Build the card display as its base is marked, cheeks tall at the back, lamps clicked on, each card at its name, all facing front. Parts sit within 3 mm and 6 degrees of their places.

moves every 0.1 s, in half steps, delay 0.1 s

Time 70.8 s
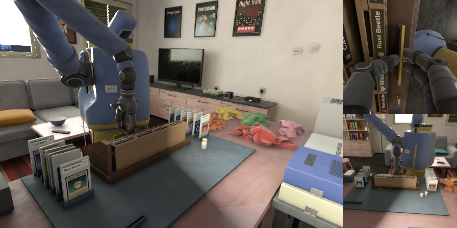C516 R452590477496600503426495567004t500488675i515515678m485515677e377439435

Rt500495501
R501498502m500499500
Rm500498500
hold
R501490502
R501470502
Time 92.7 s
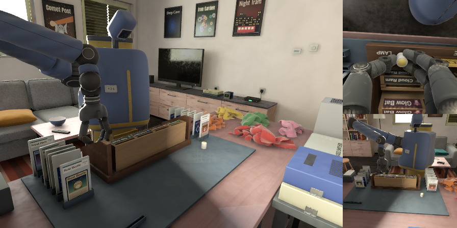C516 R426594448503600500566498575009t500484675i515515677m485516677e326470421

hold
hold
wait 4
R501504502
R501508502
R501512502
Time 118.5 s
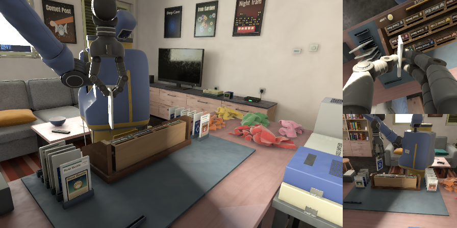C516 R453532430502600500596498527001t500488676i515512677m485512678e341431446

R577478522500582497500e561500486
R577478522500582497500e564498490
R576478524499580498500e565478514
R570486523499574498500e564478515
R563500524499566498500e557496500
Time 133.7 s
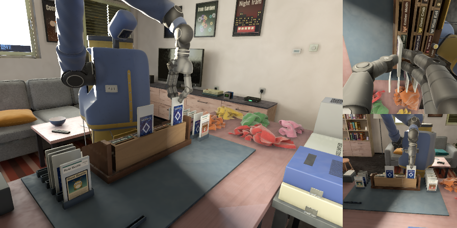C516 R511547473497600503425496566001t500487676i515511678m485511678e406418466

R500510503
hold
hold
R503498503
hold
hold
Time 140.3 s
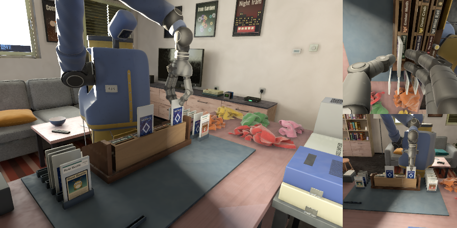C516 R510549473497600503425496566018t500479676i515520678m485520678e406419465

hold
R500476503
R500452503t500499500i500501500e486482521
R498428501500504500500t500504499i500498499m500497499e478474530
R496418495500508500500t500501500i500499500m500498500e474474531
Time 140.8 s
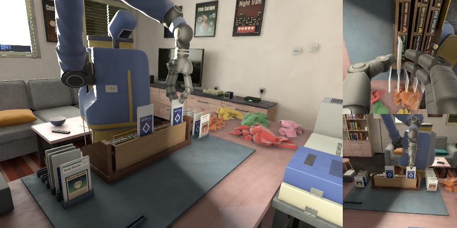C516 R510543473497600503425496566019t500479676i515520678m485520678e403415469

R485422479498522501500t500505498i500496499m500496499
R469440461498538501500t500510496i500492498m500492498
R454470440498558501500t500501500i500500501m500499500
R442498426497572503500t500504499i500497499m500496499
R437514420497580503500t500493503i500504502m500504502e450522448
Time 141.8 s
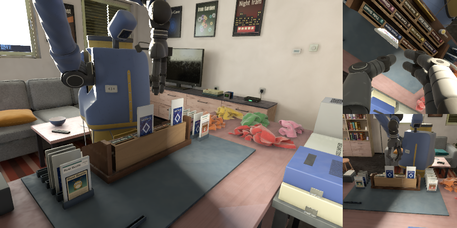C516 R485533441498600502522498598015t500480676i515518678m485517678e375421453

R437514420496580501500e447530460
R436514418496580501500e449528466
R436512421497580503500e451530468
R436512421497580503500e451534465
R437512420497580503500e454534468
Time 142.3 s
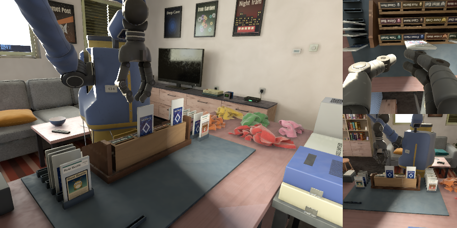C516 R468537419499600502581500558015t500480676i515518678m485518678e361429444

R437514420496580501500e455534470
R436514421496580501500e455536472
R435510419496580501500e457536473
R435512419498582501500e460536473
R437514420498580501500e463536473
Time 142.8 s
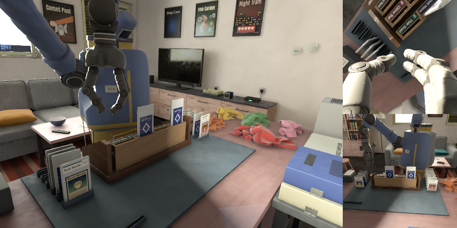C516 R451541397500600501599500489015t500480676i515518678m485518678e348438437

R441530424496576501500e465542469
R447548432496568501500e468550467
R461570452498550501500e475554463
R477582472498530501500e484554464
R492572491498512501500e492542471
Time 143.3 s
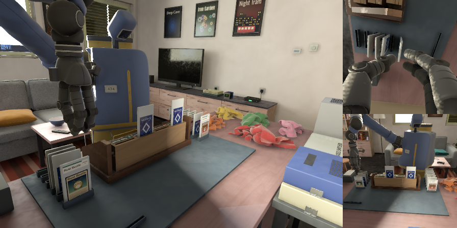C516 R438553379500600501577501436015t500480676i515518678m485518678e341450429

R499548498497504500500e495530481
R500520503
hold
hold
hold
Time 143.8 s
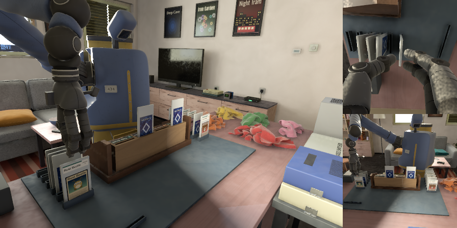C516 R437562378500600499574500433015t500480676i515518678m485518678e340453427

R503498503
hold
R503496503
hold
hold
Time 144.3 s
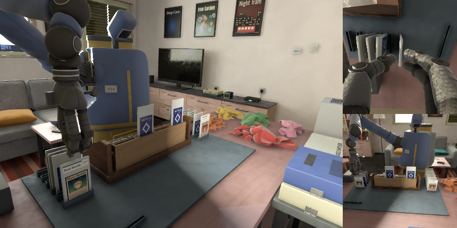C516 R437562378500600499575500433015t500480676i515518678m485518678e340453427

hold
R501516502
R503532500500498500500
R503542500
R501538502t500504500i500496500m500496500
R501532504i500495500m500495500e501518489
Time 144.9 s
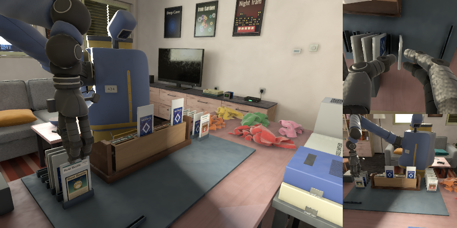C516 R437569378500600500575500434015t500480676i515518678m485518678e340458424

R501524504t500504500i500495500m500495500e502512490
R501512504t500504500i500495500m500495500
R501504502t500504500i500495500m500495500
Rt500499500i500494500m500495500
Rt500503499i500497499m500497499
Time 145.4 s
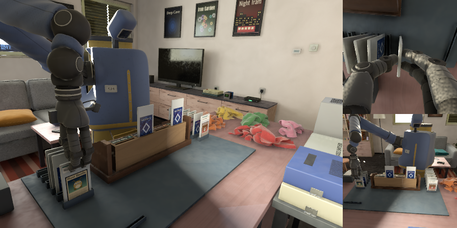C516 R437574378500600499575500434004t500485677i515512679m485512679e340459423

Rt500510495i500493496m500493496
Rt500518492i500490495m500490495
Rt500518492i500489495m500489495
Ri500488495m500488495
R500496503
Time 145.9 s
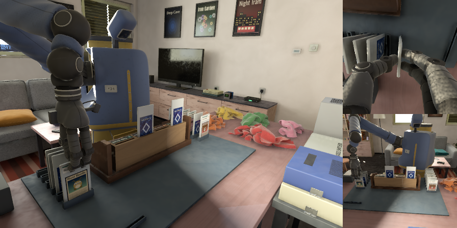C516 R437574378500600499575500434001t500487676i515511678m485511678e340459423

hold
hold
R500496503
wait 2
R501476502
R501452502
R501426504e501470520
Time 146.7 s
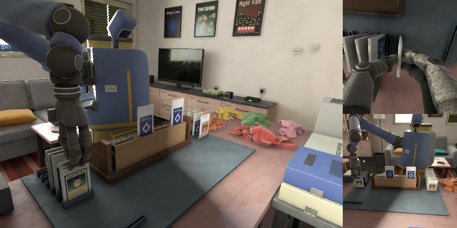C516 R437570378500600499575499434001t500487676i515511678m485511678e340457424

R501408507500496500500e504460527
R504386512500488500500e508448535
R508376522500478500500e510440541
R510382538500460500500e508438545
R511400555500442500500e504444546
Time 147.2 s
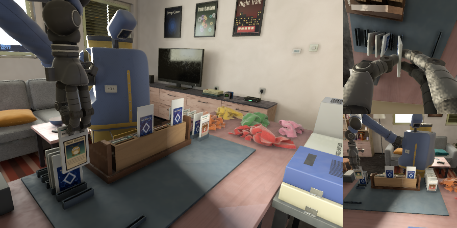C516 R438543382501600499585499447001t500487676i515511678m485511678e340443435

R514434565500430500500e500456538
R517464569500424500500e498470530
R517486571500422500500e496480521
R517496571500422500500e494484518
R517498571502422499500e494484518
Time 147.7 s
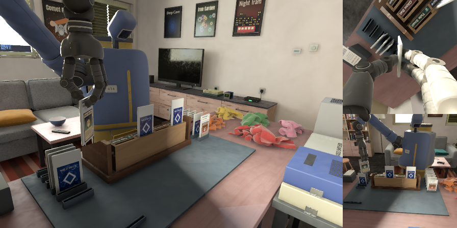C516 R442534399501600499599499512001t500487676i515511678m485511678e339434443

R515498573502422499500e495486517
R517498571502422499500e495486517
R515498570502424499500e497486515
R515498570502424499500e501486514
R517496571502422499500e503484516
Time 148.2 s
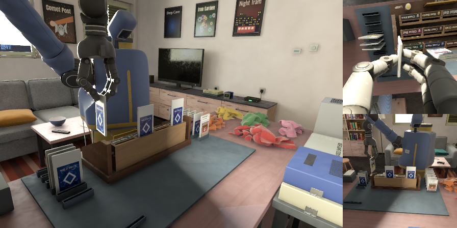C516 R446534417502600500568499573001t500487676i515511678m485511678e338429449

R517496571502422499500e505484516
R517498571503422500500e503500500
R515500570503424500500e501512486
R515500570503422500500
R517498571502422499500
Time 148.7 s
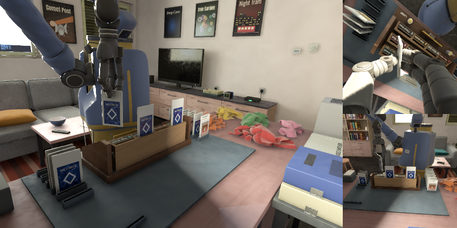C516 R450534435500600502504498600001t500487676i515511678m485511678e340427450

R518498573502422499500
R517498571503424500500e517482517
R517504569503424500500e521480519
R516524564501432502500e522490505
R511550555500442500500e526506487
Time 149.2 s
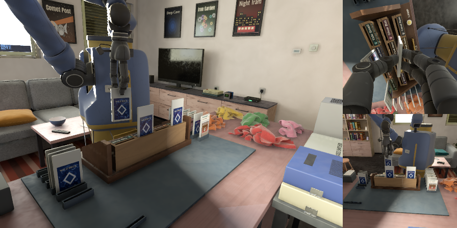C516 R454536453498600502440497580001t500487676i515511678m485511678e346422455

R509574536502460499500e526520469
R505582522502476499500e524528460
R502570512e521528462
R502546506e511522473
R501520504
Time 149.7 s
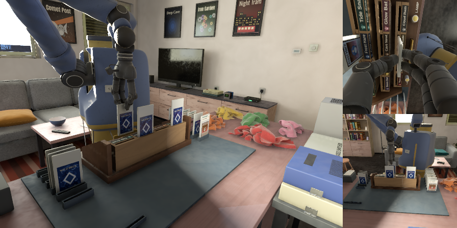C516 R455554458497600502425496566001t500487676i515511678m485511678e353427447

R500504503500500500500
hold
hold
R501498502
R501502502
R501506502
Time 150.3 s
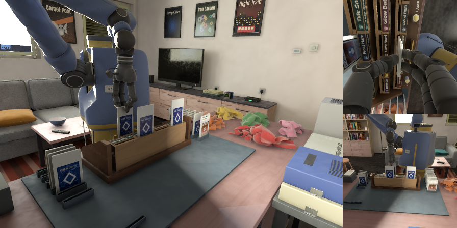C516 R455556458497600502425496566001t500487676i515511678m485511678e353427447

R501510502
R501510502
R501510502
R501508502
R501508502
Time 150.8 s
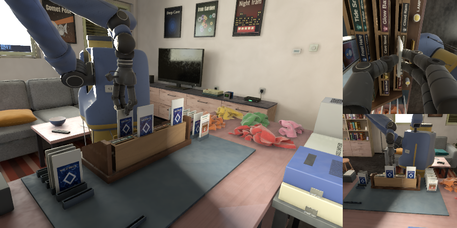C516 R455559458497600503425496566001t500487676i515511678m485511678e355429445

R503508503
R501510504
R501510504
R500510503
R501508502
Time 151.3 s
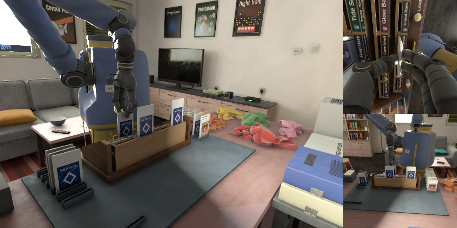C516 R455562458497600502425496566001t500487676i515511678m485511678e356430443

R501508502
R503508503
hold
hold
R500498503
hold
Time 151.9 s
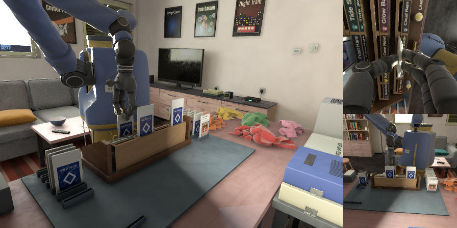C516 R455563458497600502425496566001t500487676i515511678m485511678e356431442

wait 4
Rt500509496i500492497m500492497
Rt500502499i500499499m500499499
Rt500499500i500501500m500501500
Rt500498500i500503500m500503500
Rt500497500i500503500m500503500
Rt500494500i500507500m500507500
Rt500494500
Rt500496500
hold
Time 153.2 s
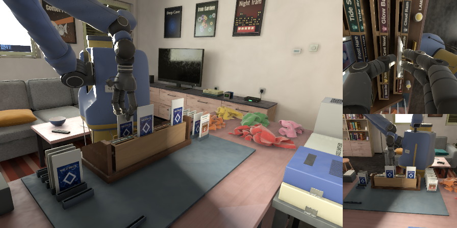C516 R455563458497600502425496566016t500479676i515518678m485518678e356431442

hold
hold
hold
Rt500500501
hold
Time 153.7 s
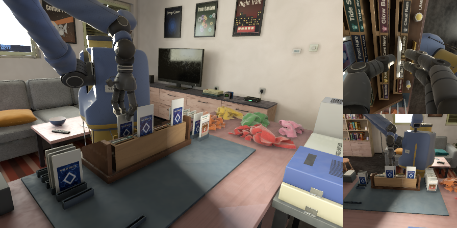C516 R455563458497600502425496566018t500479676i515520678m485520678e356431442

hold
hold
R500478503
R501458502t500503500i500497500m500497500
R501436502t500505498i500496499m500497499
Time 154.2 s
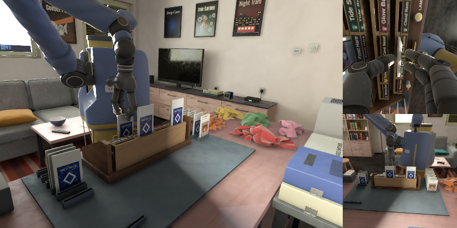C516 R455561458497600503425496566018t500479677i515520678m485520678e354430444

R498428494t500503500i500497500m500497500e471476531
R490424469501500502500t500506498i500496499m500496499e467476532
R482432440504502505500t500499500i500501500m500501500e469484525
R473460409505504506500t500499500i500501500m500500501e477498506
R466490391505504506500e488510492
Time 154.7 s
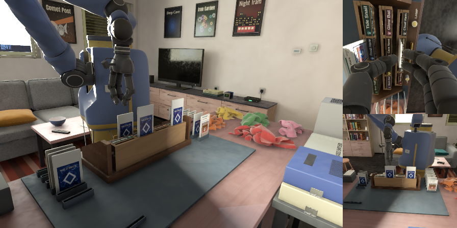C516 R451543446496600505426493567011t500483676i515516678m485517678e347425450

R464506382505504506500t500499501e500514484
R464510382503504507500e510514484
R464510382503504507500m500500499e517512483
R462512384503502507500e526510481
R462512384503502507500e533510481
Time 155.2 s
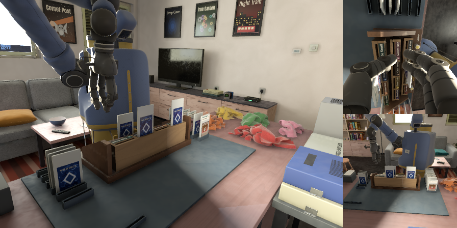C516 R442545418491599511429486569012t500482677i515517678m485516678e348428446

R464514382502504509500e542514479
R464520385502504509500e547518475
R467532393501504507500e550524470
R473550419499502506500
R482566450499502506500e517552451
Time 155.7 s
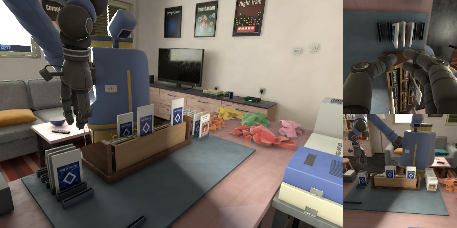C516 R433551389486598516432479570012t500482677i515517678m485517678e358433440

R492558478e498558447
R498544491e494546461
R501520502
hold
hold
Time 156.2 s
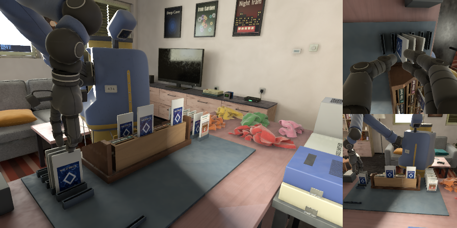C516 R431563384484597516433478571012t500482677i515517678m485517678e357441433

hold
hold
hold
hold
R493510511
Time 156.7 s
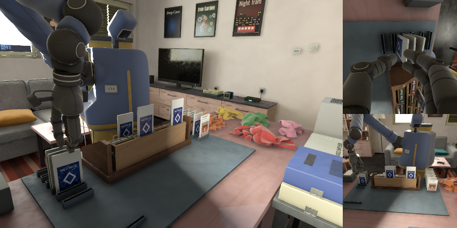C516 R431563384484598516433478571012t500482677i515517678m485517678e357441433

R485522517
R481528518
R486524514
R493518511
R501512504502498499500
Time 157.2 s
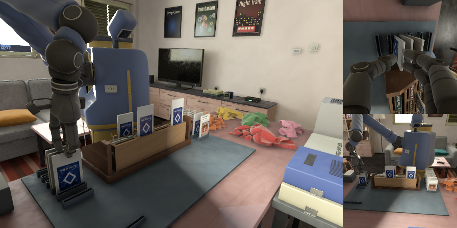C516 R427569387484598515433478571012t500482677i515517678m485517678e352444431

R506504501
R509500495500500500500
R511496491
R512496490
R514494489
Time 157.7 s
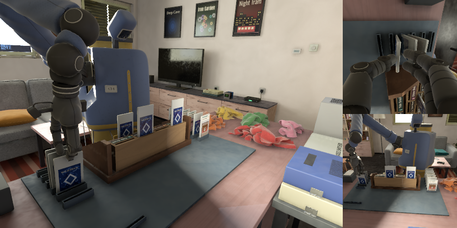C516 R430570385485598516432478570012t500482677i515517678m485517678e355445430

R514496489
R508500494
R503506500
R499510506
R499514506
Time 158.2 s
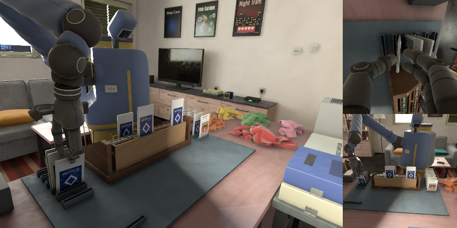C516 R431572384485598516432478570012t500482677i515517678m485517678e357447429

R498516504
R498516504
R498510504
hold
hold
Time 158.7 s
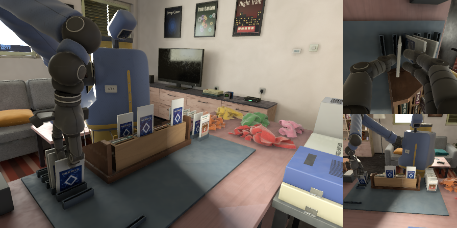C516 R431575384485598516432478570012t500482677i515517678m485517678e356449427

Rt500505500i500496500m500497500
Rm500496500
Rt500505500i500495500m500496500
Rt500505500i500495500m500496500
Rt500501499i500499500m500501500
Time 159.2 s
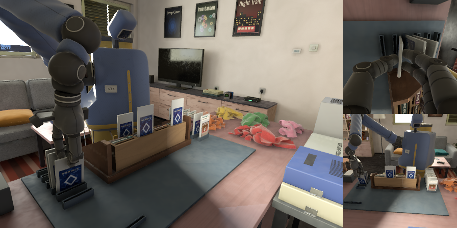C516 R431575384485598516432478570004t500486677i515513678m485513678e356448427

Rt500507497i500496498m500496498
Rt500513494i500491496m500491496
Rt500518491i500487494m500487494
Rt500516492m500487495
Rt500516492m500487495
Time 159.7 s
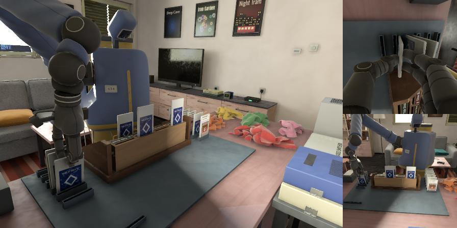C516 R431575384485598516432478570001t500489676i515512678m485513677e356448427

hold
Ri500487495
hold
R501494504
R501476504e503490507
R501456502e505478516
R501430502e506468523
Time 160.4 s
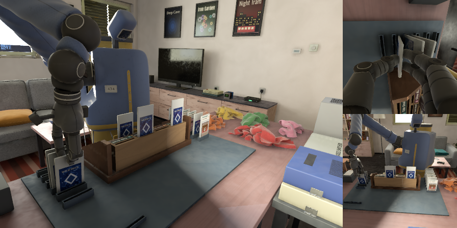C516 R431571384485598516432478570001t500489676i515512678m485513677e356446429

R503410503e507460531
R503388503e513450541
R505376509e518444550
R512376531500498500500e513442554
R523388556499498498500e504446553
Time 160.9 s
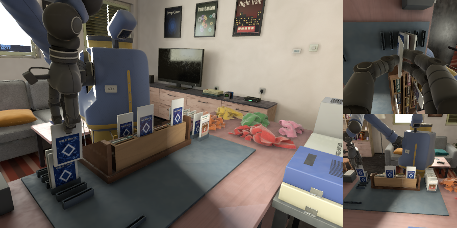C516 R431544386486598515432479570001t500489676i515512678m485513677e357432441

R538418585496498498500
R547448606496498498500
R550470616497498497500
R551478621496498495500
R553480622496498495500e480492514
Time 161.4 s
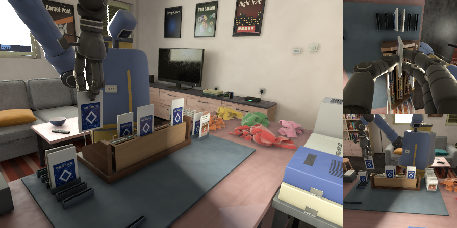C516 R443530412488599510430484570001t500489676i515512678m485513677e352424450

R554478624498498494500e489490514
R554480624498498494500e495492509
R553482622498498494500e499494506
R553480622498496494500e505494506
R553480622498496494500e511494507
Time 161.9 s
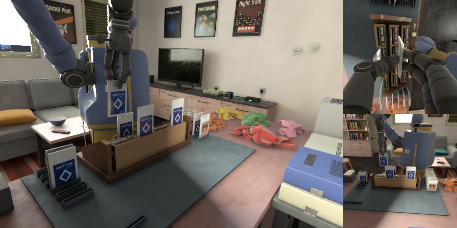C516 R456525443492600505428490568001t500489676i515512678m485513677e353420455

R554482624498498494500e518494506
R554488621499498493500e525496503
R551514613499498493500e532506489
R542548597499498496500e540518473
R529588564e545534453
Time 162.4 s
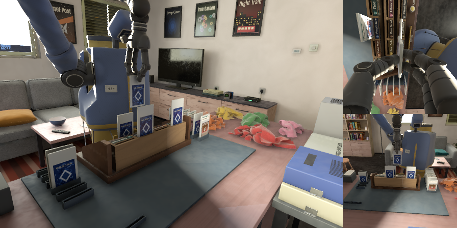C516 R469527472496600501426496567001t500489676i515512678m485513677e362419456

R516612533503500497500e541548439
R507614512503500497500e535552435
R504598505e530548445
R501572504e521538460
R501546504e513526474
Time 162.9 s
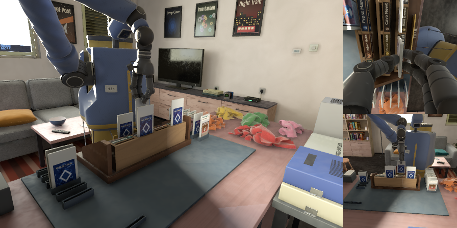C516 R471553476497600503426496567001t500489676i515512678m485513677e372429443

R501520504
hold
R500500503
hold
Rt500515493i500486494m500487495
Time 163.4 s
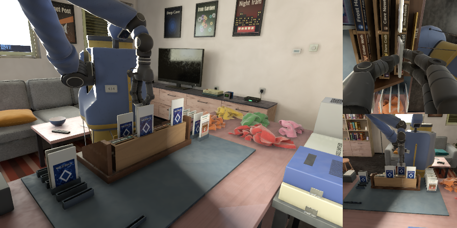C516 R471556476498600503425496567001t500489676i515512678m485513677e373431442

hold
R501500502
R503504500
R503508500501500502500
R503510500
R501510502
R501510502
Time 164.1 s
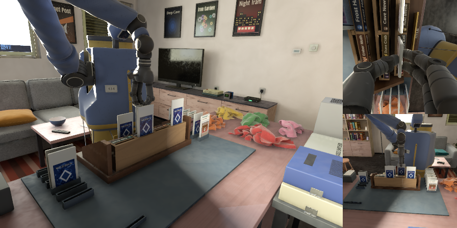C516 R471558475497600503426495567001t500489676i515512678m485513677e374432440

R501510502
R503510503
R501510504
R500510503
R500508503
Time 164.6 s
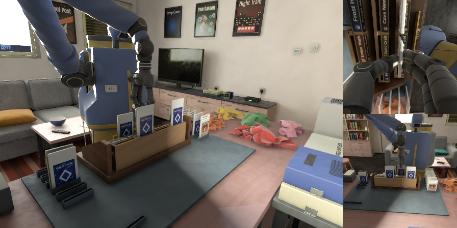C516 R471562475497600503426495567001t500489676i515512678m485513677e376434439

R501508502
R503508503
hold
R500500503
hold
